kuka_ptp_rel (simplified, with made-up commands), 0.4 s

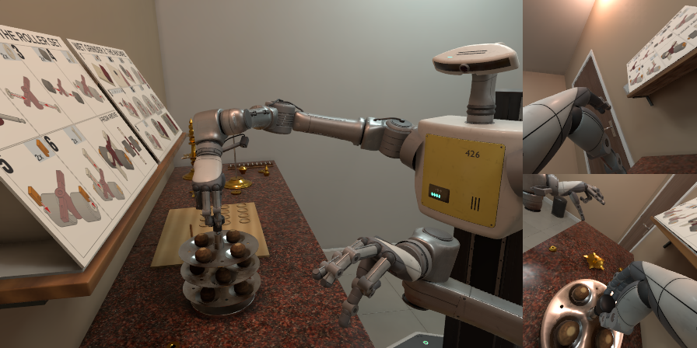R joints 89 62 -72 87 110 -59 -15, 735 -206 223, 0 0 -100, 54 84 0, 29, tips 15 28 134, 26 74 135, 6 73 135, -12 46 60. L joints 41 47 -47 115 -33 -71 94, 722 213 237, 89 2 -46, -44 -23 -87, 104, tips 9 10 133, 25 -111 135, 7 -113 136, -11 -44 71. Torso joints 578. Base. Camera 1027 575 558, -46 -85 -27, -87 49 -5

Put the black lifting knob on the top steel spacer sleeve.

R: PTP_REL {A1 3.17, A2 3.16, A3 -8.39, A4 9.62, A5 -15.05, A6 7.97, A7 29.70}
R: GRIP(14.7)
L: PTP_REL {A1 -0.10, A2 -0.03, A3 -0.05, A4 -0.10, A5 -0.16, A6 0.08, A7 0.12}
SET_torso({t1 1.2})
